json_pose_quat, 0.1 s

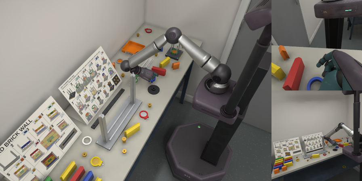R 492 1 63, -2 -69 -72, -100 3 0, 42, tips 15 7 124, 15 86 125, 6 43 74, -10 41 66, -22 39 60. Base. Camera 1 1083 1258, 32 -56 -76, -86 -50 0
{"arm": {"position": [0.492, 0.001, 0.063], "rotation": [0.268, 0.647, -0.665, 0.260], "gripper": 0.042, "thumb": [0.015, 0.007, 0.124], "index": [0.015, 0.086, 0.125], "middle": [0.006, 0.043, 0.074], "ring": [-0.010, 0.041, 0.066], "little": [-0.022, 0.039, 0.060]}, "base": [0.000, 0.000, 0.000]}

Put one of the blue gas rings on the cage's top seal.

{"arm": {"position": [0.496, 0.001, 0.060], "rotation": [0.269, 0.658, -0.647, 0.276], "thumb": [0.015, 0.007, 0.125], "middle": [0.007, 0.043, 0.074], "little": [-0.021, 0.039, 0.060]}}
